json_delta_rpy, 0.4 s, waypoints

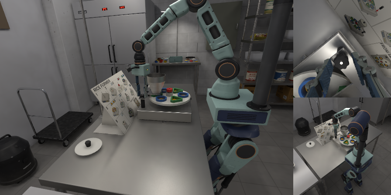R 491 -20 164, 0 0 -100, 91 -41 0, 44. Base. Camera 257 839 502, 22 -90 -38, -98 -21 -6

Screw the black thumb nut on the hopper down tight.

{"arm": {"position": {"x": 0.2, "y": 0.0, "z": -0.4}, "rotation": {"roll": -0.1, "pitch": 0.0, "yaw": 39.4}, "grip": 0.31}, "base": {"forward": 0.3, "left": 0.4, "turn_left": 0.0}}
